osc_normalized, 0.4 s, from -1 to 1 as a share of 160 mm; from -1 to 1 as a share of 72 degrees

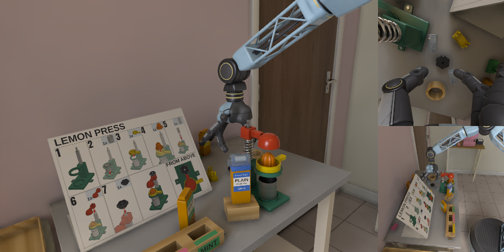R 846 48 98, -2 1 -100, 76 65 -1, 60, tips 0 -43 176, 30 125 157, 0 41 178, -30 124 157. Base. Camera 80 383 456, 93 -21 -30, -24 -97 -8

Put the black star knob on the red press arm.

[0.019, 0.004, -0.028, -0.001, -0.003, -0.021, 0.21, 0.000, 0.000, 0.000, 0.000, 0.000, 0.000, 0.000, 0.000, 0.000, 0.000, 0.000, 0.000, 0.000, 0.000, 0.000]
